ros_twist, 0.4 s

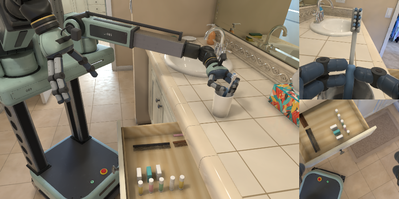R 528 -223 422, 38 12 -92, 32 -95 1, 126, tips 0 -75 146, 12 74 147, -12 74 147. L 818 201 305, 69 -69 -22, -70 -71 6, 8, tips 0 15 129, 12 -10 130, -12 -11 130. Camera 974 -524 690, -49 69 -53, 81 58 1

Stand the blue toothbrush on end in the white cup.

right_twist: {linear: {x: 0.000, y: 0.000, z: 0.000}, angular: {x: 0.00, y: 0.00, z: 0.00}}
right_gripper: {position: 0.126}
right_thumb: {thumb_x: 0.000, thumb_y: 0.000, thumb_z: 0.000}
right_index: {index_x: 0.000, index_y: 0.000, index_z: 0.000}
right_middle: {middle_x: 0.000, middle_y: 0.000, middle_z: 0.000}
left_twist: {linear: {x: 0.000, y: 0.000, z: -0.001}, angular: {x: 0.00, y: 0.00, z: 0.00}}
left_gripper: {position: 0.000}
left_thumb: {thumb_x: 0.000, thumb_y: 0.006, thumb_z: 0.005}
left_index: {index_x: 0.000, index_y: -0.004, index_z: 0.002}
left_middle: {middle_x: 0.000, middle_y: -0.003, middle_z: 0.002}
